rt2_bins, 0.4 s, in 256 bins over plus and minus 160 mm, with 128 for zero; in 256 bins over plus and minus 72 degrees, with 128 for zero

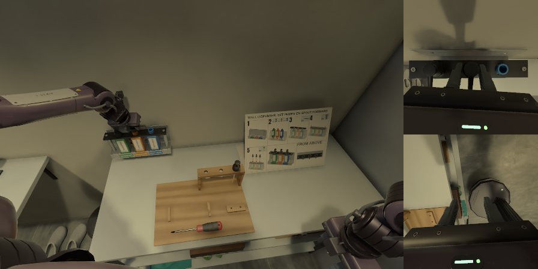R 325 -277 231, 2 -4 -100, -92 -38 0, 50. L 601 473 235, 44 15 -88, 31 -95 -1, 31. Base. Head 16 47. Camera 133 23 809, 65 19 -73, 28 -96 0

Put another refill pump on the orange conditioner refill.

0 128 128 128 128 128 128 139 128 127 128 128 128 128 195 128 128 128 128 128
